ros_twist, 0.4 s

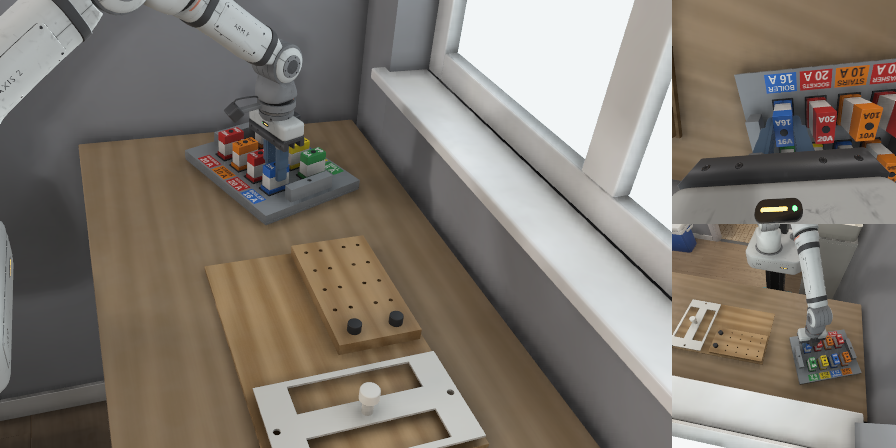R 637 310 62, 2 0 -100, -35 94 0, 23. Camera 309 -837 776, 31 76 -57, 94 -32 7

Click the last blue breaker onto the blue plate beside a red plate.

twist: {linear: {x: 0.000, y: 0.000, z: 0.006}, angular: {x: 0.01, y: 0.00, z: 0.00}}
gripper: {position: 0.035}
